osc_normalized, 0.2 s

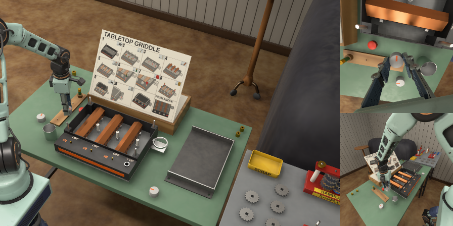R 497 87 99, 1 -1 -100, -92 -40 0, 35. Base. Camera -466 -659 1241, 69 20 -70, 35 -93 8

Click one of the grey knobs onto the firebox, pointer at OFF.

[-0.207, 0.115, 0.182, 0.006, 0.003, 0.238, 0.62, 0.000, 0.000, 0.000]
